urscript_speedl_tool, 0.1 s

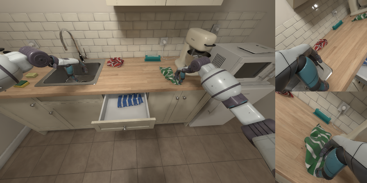R 370 516 664, 0 100 1, -13 -1 99, 40, tips 22 28 154, 29 91 155, 6 86 154. L -419 391 565, 5 98 17, -33 17 -93, 72, tips 22 -12 154, 30 -104 155, 6 -104 155. Base. Head -5 45. Camera 1448, 0 71 71, 100 0 0

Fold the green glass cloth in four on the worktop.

speedl(in_tool([0.000, 0.000, 0.000, 0.00, 0.00, 0.00]), a=5) # right
rq_move(187) # right
set_thumb([0.000, 0.015, 0.000]) # right
set_index([0.000, -0.010, 0.000]) # right
set_middle([0.000, -0.016, 0.000]) # right
speedl(in_tool([0.000, 0.000, 0.000, 0.00, 0.00, 0.00]), a=5) # left
rq_move(102) # left
set_thumb([0.000, 0.000, 0.000]) # left
set_index([0.000, 0.000, 0.000]) # left
set_middle([0.000, 0.000, 0.000]) # left
set_base([0.000, 0.000, 0.00])
set_head([0.00, 0.00])
